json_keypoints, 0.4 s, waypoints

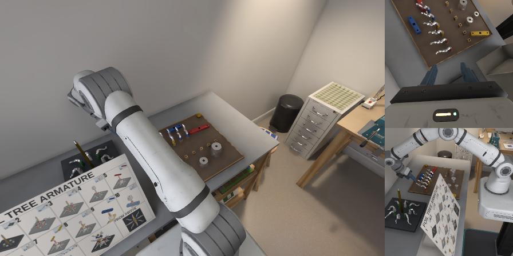R 635 35 162, -37 -41 -83, -88 44 18, 58. Base. Camera -10 105 781, 57 -39 -72, -57 -82 0
{"arm": {"points": [680.0, 84.2, 262.1, 669.3, 17.7, 155.5, 600.8, 52.2, 169.3]}, "base": [0.0, 0.0, 0.000]}

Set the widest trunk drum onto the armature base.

{"arm": {"points": [608.4, -46.1, 236.2, 583.5, -120.6, 136.0, 518.0, -68.2, 149.3]}, "base": [0.1, 0.0, 0.000]}
